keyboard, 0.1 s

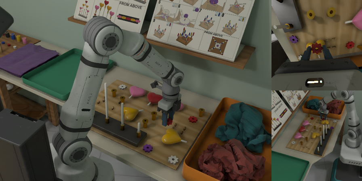R 157 802 935, 0 100 -1, 62 0 79, 41. Base. Camera 1685, 1 57 82, 100 -2 0

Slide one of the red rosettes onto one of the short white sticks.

> a21 r9 s5 q1 x10
